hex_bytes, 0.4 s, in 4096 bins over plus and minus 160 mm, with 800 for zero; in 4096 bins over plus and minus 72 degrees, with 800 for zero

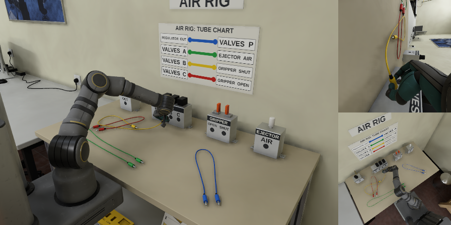R -37 560 1199, 40 76 52, -80 0 61, 3, tips 15 26 91, 16 46 92, 5 38 53. Base. Camera 602, -1 40 92, 100 3 0

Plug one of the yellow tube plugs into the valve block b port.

8057FF805800800800FFF7EE7718717E487A87E8007FF7F4800800800
